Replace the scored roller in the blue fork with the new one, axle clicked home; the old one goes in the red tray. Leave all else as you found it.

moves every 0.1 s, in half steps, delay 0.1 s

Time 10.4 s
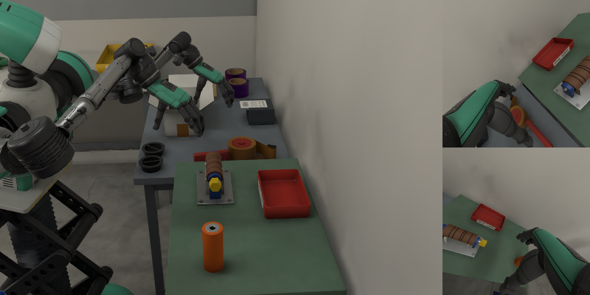C529 R471631520501600501598500482096t515488623i521606624m504606625r487607622l472604602e412607449 L489654614500600500402500518096t515512623i521394624m504394625r488393622l472396602e411658656

hold
Rm500498500
Ri498500500m500481499r500489501l500498501
Ri496500500m500456485r500458494l502476507
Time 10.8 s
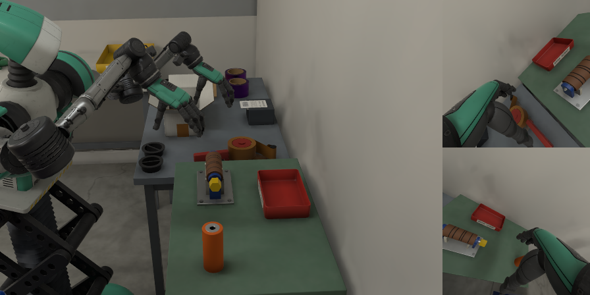C529 R471631520501600501598500482096t515488623i521606624m504601625r487604622l472604603e412607449 L489654614500600500402500518096t515512623i521394624m504394625r488393622l472396602e411658656

Ri495500500m502444462r502436467l506446496
Rm502458456r503448447l507438468
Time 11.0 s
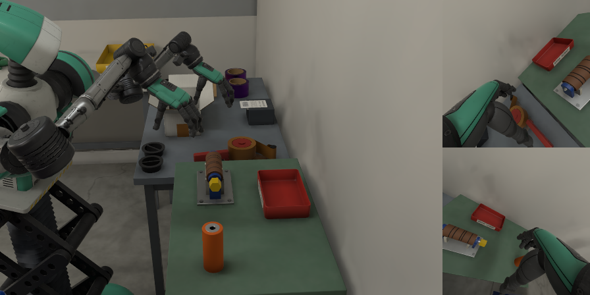C529 R471631520501600501598500482081t515488623i517606624m504562610r488564614l474578609e412608449 L489654613500600500402500518096t515512623i521394624m504394625r488393622l472396602e411658656

Ri498500500m502482468r502476456l504462454
Rm501496486l502488462
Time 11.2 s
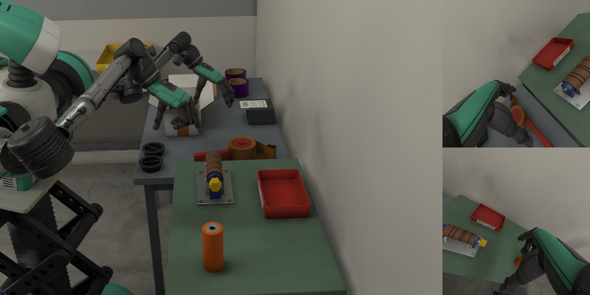C529 R471631520501600501598500482071t515488623i516604624m506544582r490539575l478538577e412607449 L489654613500600500402500518096t515512623i521394624m504394625r488393622l472396602e411658656

Rm500499494l500500484
Rm500500496r500501495l501500494
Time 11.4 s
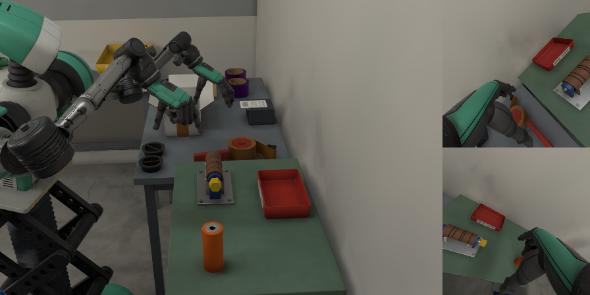C529 R471631520501600501598500482072t515488623i516605624m506544578r490540570l479539562e412607449 L489654613500600500402500518096t515512623i521394624m504394625r488393622l472396602e411658656

Rm500500497r500500498
Rr500500498 Li501500500r500511501l500502501
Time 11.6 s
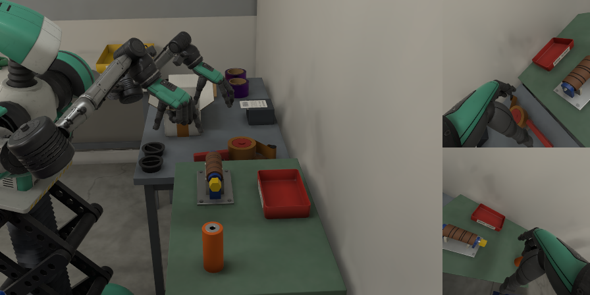C529 R471631520501600501598500482072t515488623i516605624m506544575r490540568l479539560e412607449 L489654613500600500402500518096t515512623i521394624m504394625r488393622l472396602e411658656

Rr500500498 Li502500500m501500500r500542494l502524507
Rr500500498 Li502500500m502500500r502564467l506554496
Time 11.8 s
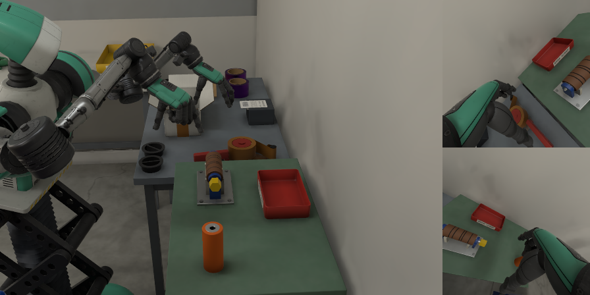C529 R471631520501600501598500482072t515488623i516605624m506544575r490540567l479539559e412607449 L489654613500600500402500518096t515512623i522395624m504394625r487409622l472402605e411658656

Lr503552448l507562468
Lr502524453l504538454
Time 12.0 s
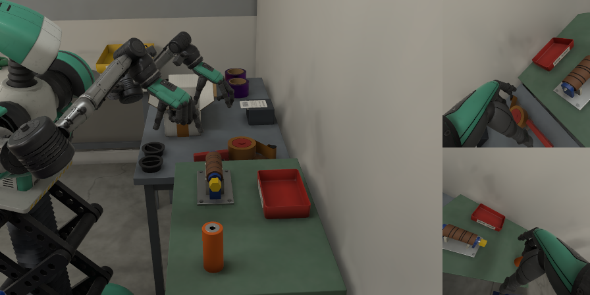C529 R471631520501600501598500482072t515488623i516605624m506544575r490540566l479539559e412607449 L489654613500600500402500518096t515512623i523394624m506394625r489457592l477449598e411658656

Li501500500l501512464
Ll500500484
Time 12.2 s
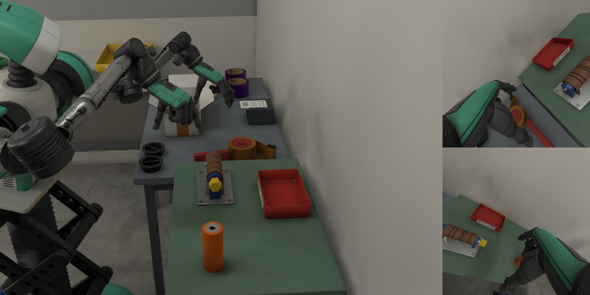C529 R471631520501600501598500482072t515488623i516605624m506544575r490540566l479539559e412607449 L489654613500600500402500518096t515512623i523394624m506394625r490460569l478461566e411658656

Li500502501r500500497l501500495
R501506503501498498500t500506501i500495501 Lt500494501i500509501m500506500l501500497
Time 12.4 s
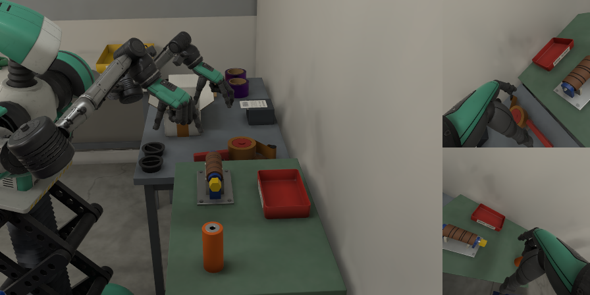C529 R471631520501600501598500482072t515488623i516605624m506544575r490540566l479539559e412607449 L489654613500600500402500518096t515512623i524395624m506394625r490460567l478462562e411658656

R504518508500498494500t500511501i500489501 Lt500489501i500515501m500512500
R512540515498494487500t500511501i500489501 Lt500489501m500512500
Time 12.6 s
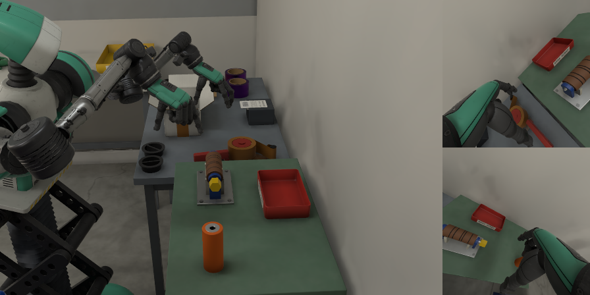C529 R471633521502600501599498483063t515493624i516600625m506544575r490540566l479539559e412608449 L490654614500600500402500518090t515507624i524404626m506400625r490460566l479461560e411658656

R518564526497490478500t500513500i500488500 Lt500487500i500509499m500512500
R525582532497488471500t500513500i500487500 Lt500494500i500504500m500505500
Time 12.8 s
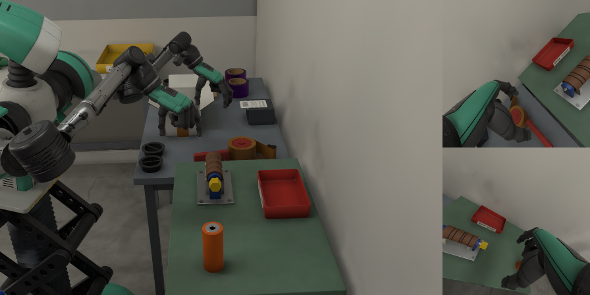C529 R474639523510600500599490486052t515500624i516592625m506544575r490540566l479539559e413611448 L489654614500600500402500518076t515500624i524410625m506407625r490460566l479461560e411658656

R526590535499488468500t500513500i500487500 Lt500494500m500505500
R528594535499486468500t500503500i500498500 Lt500495500i500503500
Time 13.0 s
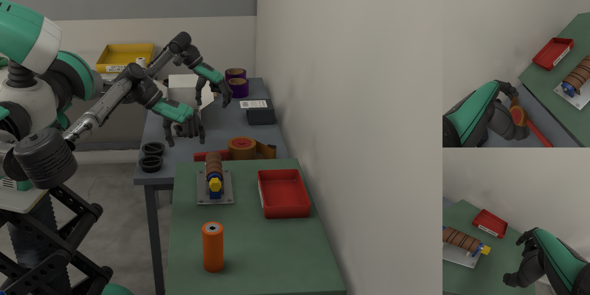C529 R477649527521598499597479491039t515509624i516583625m506544575r490540566l479539559e414615449 L490654614500600500402500518070t515496624i524412625m506410625r490460566l479461560e411658656

R527596537500486466500t501518499i501483499m500500498r500501498l500501499 Lt500487500i500506500m500506499r500499498l500499498
R525592537499486468500t500501500i500497500m500500499r500501500l500500501 Lt500497500i500501500m500502500r500499500l500500499
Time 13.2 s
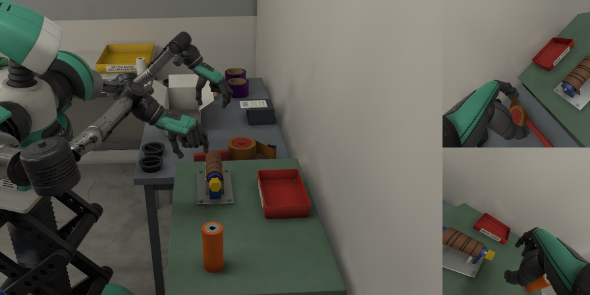C529 R481659530532595500595468496034t515513624i516581625m506544574r490540566l479539559e415621449 L490654613500600500402500518062t515491624i524415625m506413625r490460565l479461560e411658656

R523588536498486470500t499503500i499497500l500500501 Lt500503500i500498500r500500501
R520570528499488474500t499497500m500500501r500500501
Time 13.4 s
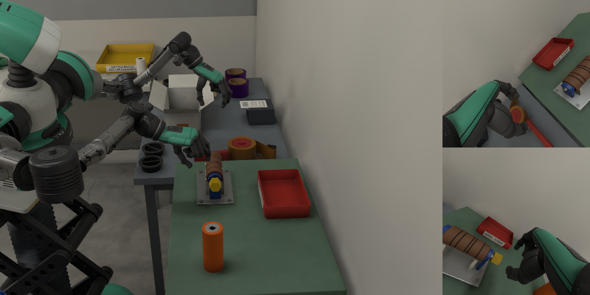C529 R483668534542591501591458501029t515516624i516576625m506544573r490541566l479539560e417626451 L490654613500600500402500518061t515490624i524415625m506414625r490460565l478461559e411658656

R514548520500492481500 Li500498500m500499500
R507524509t500501500
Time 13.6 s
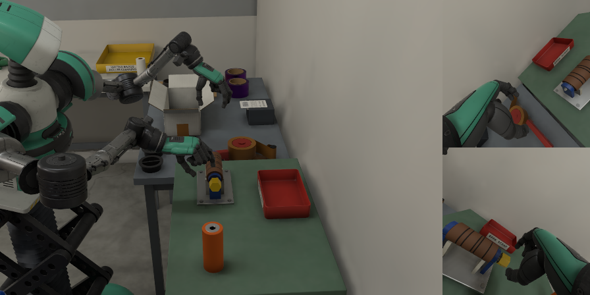C529 R485673536548588502587452504030t515516624i515577625m506544574r490540566l479539560e418630452 L490654614500600500402500518065t515493624i524413625m506413625r490460566l478461559e411658656

R503510503 L498498499
hold
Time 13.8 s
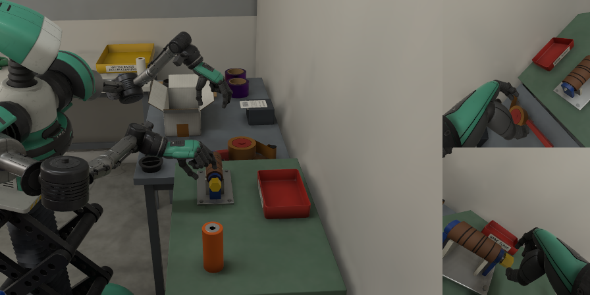C529 R486675537549587502587451504029t515516624i515578625m506544574r490540566l479539560e418630453 L490654613500600500402500518066t515494624i524413625m506413625r490460566l478461559e411658656

hold
hold
R507512498501500498500e504478506
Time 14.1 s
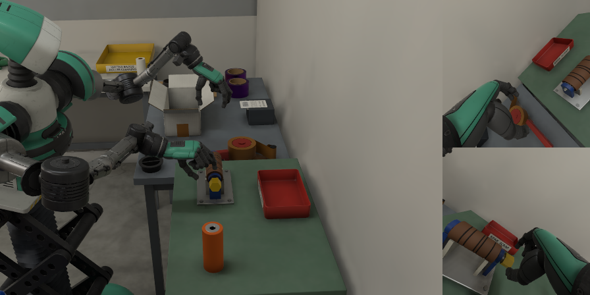C529 R486675537549587503587451504029t515516624i515578625m506544574r490540566l479539560e418631453 L489654613500600500402500518066t515494624i524413625m506413625r490460566l478461559e411658656

R514524497499500496500e509454516
R520534497499500496500e514438533
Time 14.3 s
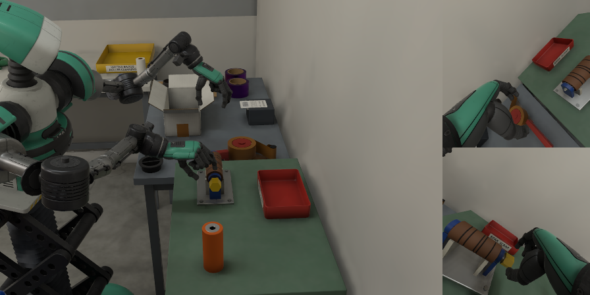C529 R487676537550586503586450504029t515516624i515578625m506544574r490540566l479539560e419626454 L489654613500600500402500518066t515494624i524413625m506413625r490460566l478461559e411658656

R524538498e515436541
R522534497501500498500e513452541
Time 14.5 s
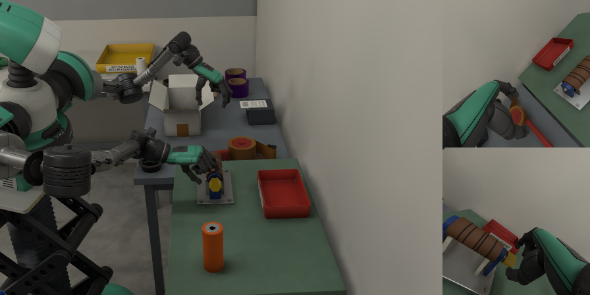C529 R489680536551586503586449504029t515516624i515578625m506544574r490540566l479539560e421620459 L489654613500600500402500518066t515494624i524413625m506413625r490460566l478461559e411658656

R516528497t500503500i500497500e509468533
R509516499t500508500i500492500e505484517
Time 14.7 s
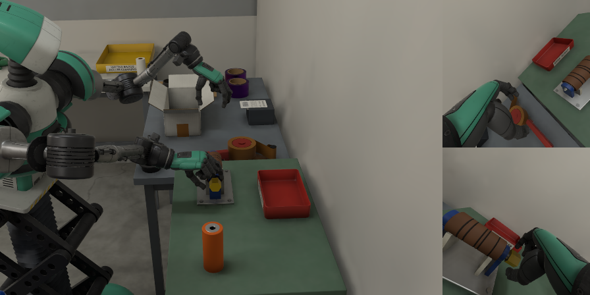C529 R491684536552585503585448504029t515516624i515578625m506544574r490540566l479539560e422616462 L489654614500600500402500518066t515494624i524413625m506413625r490460566l478461559e411658656

R504506499t500512500i500488500e503494510
Rt500511500i500488500
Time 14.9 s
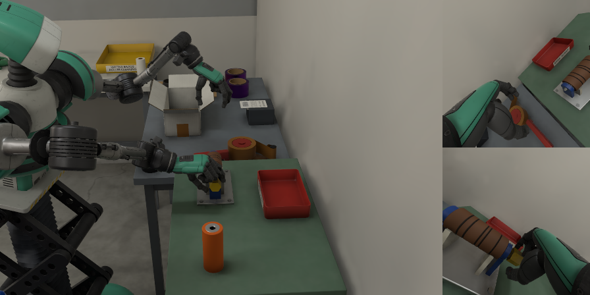C529 R492685536552585503585448504022t515521624i515573625m506544574r490540566l479539560e422615463 L489654613500600500402500518066t515494624i524413625m506413625r490460566l478461559e411658656

Rt500508500
Rt501512496i502486495m500500499r500500499l500500499
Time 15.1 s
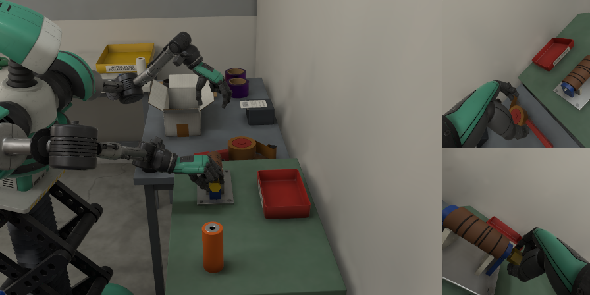C529 R493685536552585503585448504014t515527625i515568626m506544574r490540566l479539560e422615463 L489654613500600500402500518066t515494624i524413625m506413625r490460566l478461559e411658656

Rt504532485i506466484m500500497r500500497l501500497
Rt507548470i510452468
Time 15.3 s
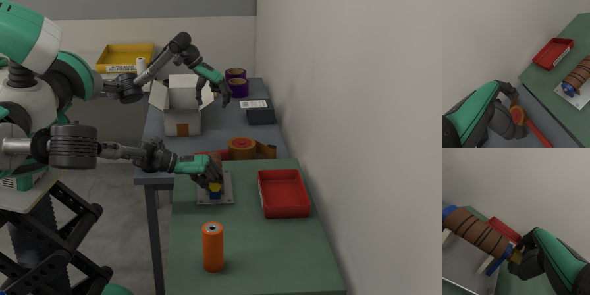C529 R493685536552585503585448504012t515528624i515567625m506544573r490540565l479539559e422615463 L489654613500600500402500518066t515494624i524413625m506413625r490460566l478461559e411658656

Rt507548470i510452468m500500497r500500497l501501497
Rt507549470i510450467m500500497r500500497l501500497
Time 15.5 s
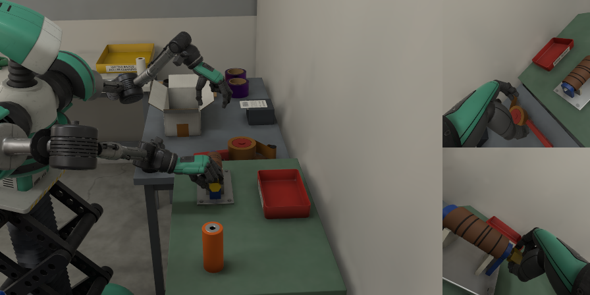C529 R492686536552586503585448504010t515531623i516569624m506544571r490540563l479539557e422615463 L490654613500600500402500518066t515494624i524413625m506413625r490460566l478461559e411658656

Rt507546472i510448467m500500497l501500498
Ri511446466m500500497r500500497l500500498
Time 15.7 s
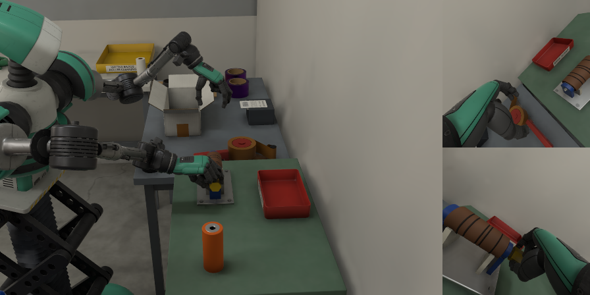C529 R492686536552586503585448504009t515533622i515570624m506544569r490540561l479539555e422616463 L489654613500600500402500518066t515494624i524413625m506413625r490460566l478461559e411658656

Rm500500497r500500497l500500498
R501496498
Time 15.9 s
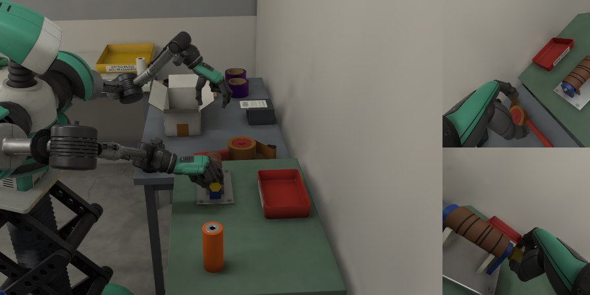C529 R492686536552585503585448504009t515533622i515570624m506544567r490540560l479539554e422616463 L489654613500600500402500518066t515494624i524413625m506413625r490460566l478461559e411658656

R501496490m500500497r500501497l500501498e496490494
R503496480e493482491
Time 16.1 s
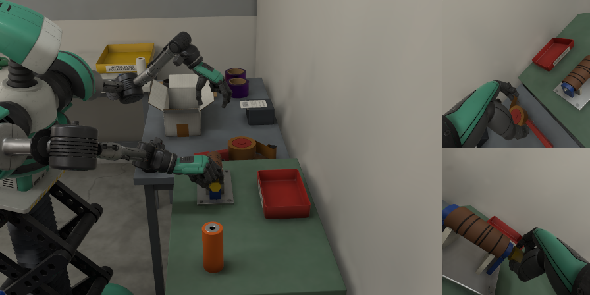C529 R492686536552586503585448504009t515533622i515570624m506544566r490540559l479540553e422615463 L489654614500600500402500518066t515494624i524413625m506413625r490460566l478461559e411658656

R504496465500502506500m500500497e487476483
R506494447498502512500
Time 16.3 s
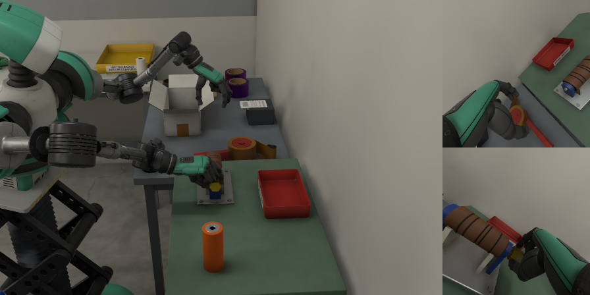C529 R492686535550586504586450505009t517533623i516570624m506544564r490541557l479540552e421613462 L489654614500600500402500517066t515494624i524413625m506413625r490460566l478461559e411658656

R510494429498504518500t505544473m500501498r500501499l500501499
R512494419498504523500
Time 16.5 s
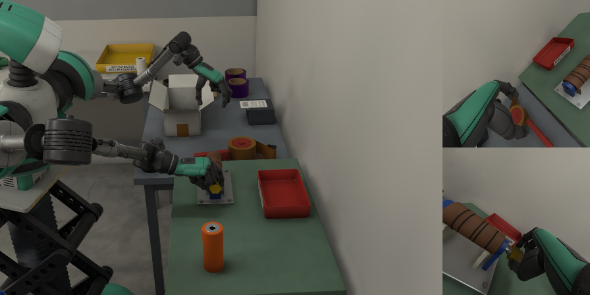C529 R492686530545589503589455506009t517533623i516570624m506544563r490541557l478541552e419611459 L489654614500600500402500517066t515494624i524413625m506413625r490460566l478461559e411658656

R511494415499504525500
R511496415498504525500r499501499e467482456
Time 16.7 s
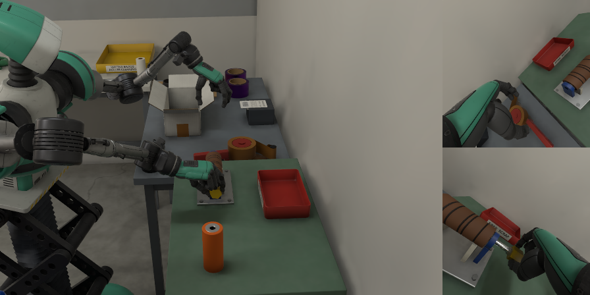C529 R493685523537593503593463506009t517533623i516570624m506545562r490542556l478541551e416608455 L489654614500600500402500518066t515494624i524413625m506413625r490460566l478461559e411658656

R511496415498504518500e465498449
R510498412499504510500e462516440 L500498494
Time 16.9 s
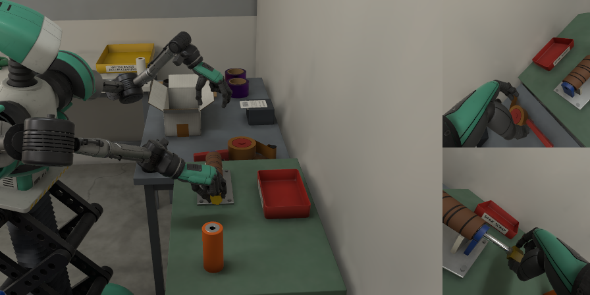C529 R493685516530595502595470506009t517533623i516570624m506545562r490542556l478541551e413607450 L489654614500600500402500518066t515494624i524413625m506413625r490460566l478461559e411658656

R510498408501504504500e458522440 L502494484502498501500
R504498418e457526442 L503484467501496503500
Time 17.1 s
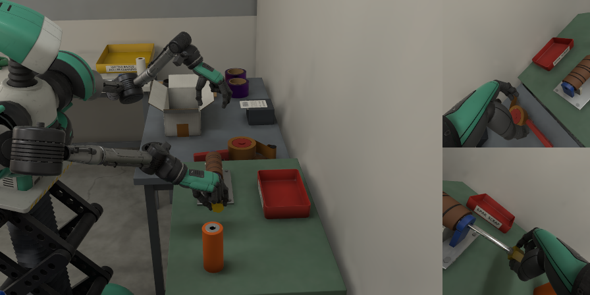C529 R494685506529596502596471505009t514534622i515572624m506545562r490542556l478541551e408610444 L490654612500600501402500517066t515494624i524413625m506413625r490460566l478461559e412658655

R502500424e459528449 L505478444500494506500
R505490432t508541475i512443465r500501500e460516458 L509472422499492508500e563468465
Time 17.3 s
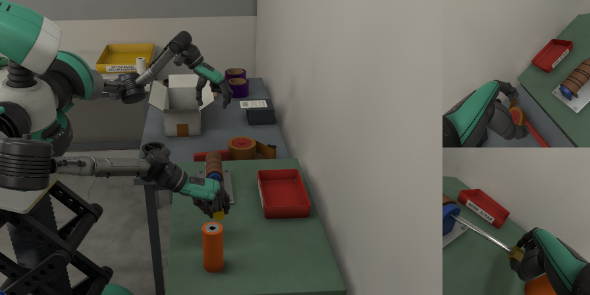C529 R494685498528596502596472504008t514535622i515572624m506545562r490542556l478541551e404613438 L490652607498600501401498515066t515494624i524413625m506413625r490460566l478461559e417657652

R511466451499500496500e469494474 L511474404499488508500e567452462
R513440469501500492500 L510486395501486509500e564450459
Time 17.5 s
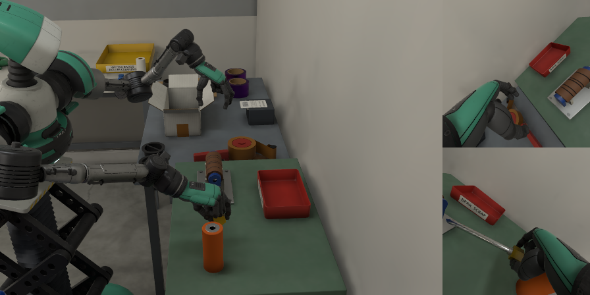C529 R496683492529596502596471505008t514535622i514572624m506545562r490543556l478541551e400613435 L491649597494600500401494511066t515494624i524413625m506413625r490460566l478461559e424652649

R520410486500500489500 L508504395501488509500e557460453
R523398495500500487500 L509526399499488508500e547472451
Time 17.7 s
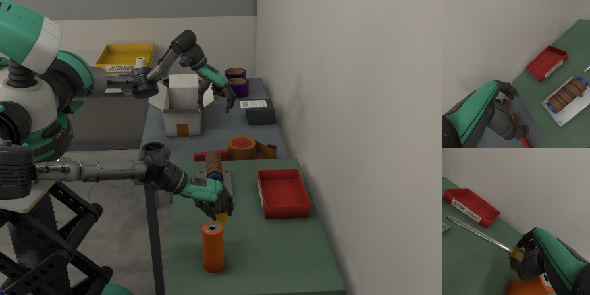C529 R498674490533594502594467505008t514535622i514572624m506545562r490543556l478541551e398610434 L492649586491600501401491506066t515494624i524413625m506413625r490460566l478461559e430647644

R525390501501500485500 L510550408499488508500e536490453
R525388501501500485500 L509566416499490508500e528510453
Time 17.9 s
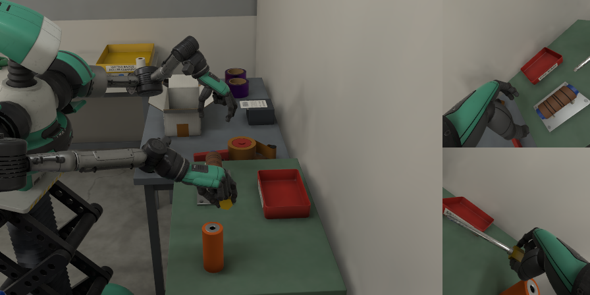C529 R501663490537593502593462504008t514535622i514572624m506545562r490543556l478541551e397606434 L493654576488599500401488502066t515494624i524413625m506413625r490460566l478461559e434646639

R525388501501500485500 L504578423499492508500e522526451
R525390501501500485500 L504580429500492506500
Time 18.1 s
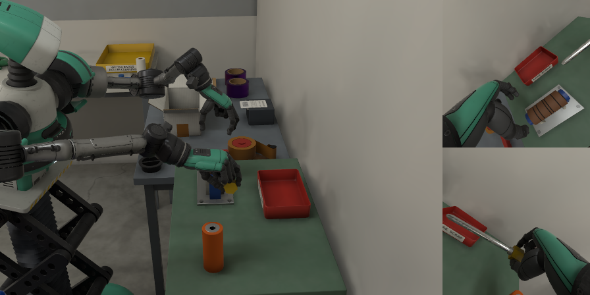C529 R503651490542591502591458504008t514535622i514572624m506545562r490543556l478541551e395602435 L494662568484599500401484499066t515494624i524413625m506413625r490460566l478461559e437648633

R525390501501500485500 L499578449499494504500
R525390501501500485500 L494574468499496502500
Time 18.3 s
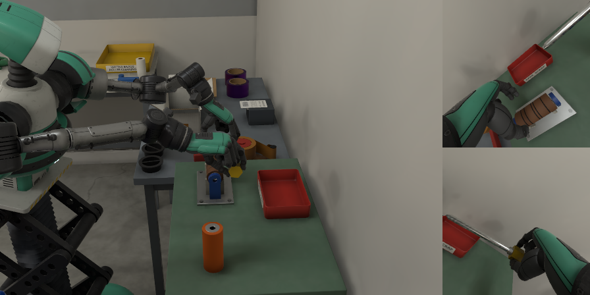C529 R506640490547588503588453504008t514535622i514572624m506545562r490543556l478541551e395599436 L494670562482598500402482496066t515494624i524413625m506413625r490460566l478461559e438652629

R525388501501500485500 L490562486
R525390501501500485500e499466521 L491550497
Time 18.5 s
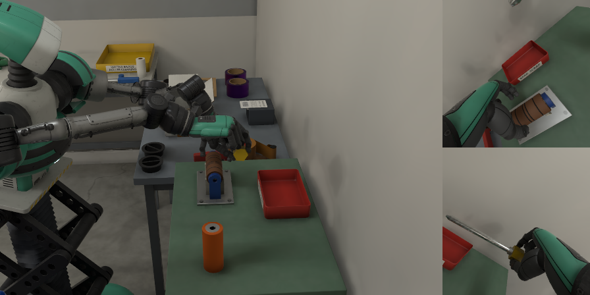C529 R509628490551586503586449504008t514535622i514572624m506545562r490543556l478541551e394597438 L493677560482598499402482495066t515494624i524413625m506413625r490460566l478461559e437655629

R525394501500500487500 L491540501
R521402501500500487500 L493530502
